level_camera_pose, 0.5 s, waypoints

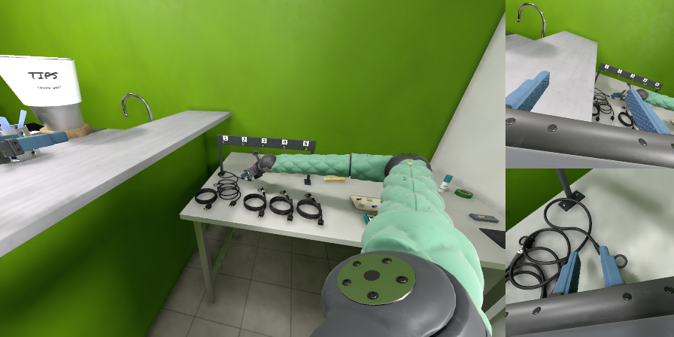R -39 489 887, -56 60 56, 70 -1 71, 29. L -435 111 346, 14 7 99, 99 -9 -14, 110. Camera 541, 0 45 89, 100 0 0
R490622472444560556570499571029 L391528336514507599599491486110

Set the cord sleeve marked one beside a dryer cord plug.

R490626478444561556570500571029
